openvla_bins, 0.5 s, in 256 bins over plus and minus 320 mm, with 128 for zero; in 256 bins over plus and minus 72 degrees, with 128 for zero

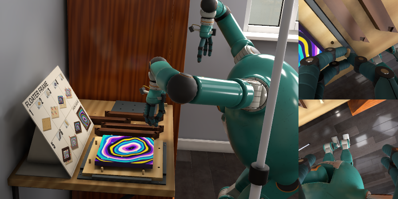R 252 -202 1800, -5 93 37, 40 -32 86, 113, tips 0 -65 145, 12 64 147, -12 65 146. L 22 92 1543, -6 93 37, 67 -24 70, 0, tips 0 7 145, 12 -10 147, -12 -4 145. Base. Camera 736, 5 -93 -36

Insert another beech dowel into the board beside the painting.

128 128 128 128 128 128 227 128 128 128 128 128 128 128 128 128 134 149 77 131 71 106 0 128 128 128 128 128 128 128 128 128 128 128 128
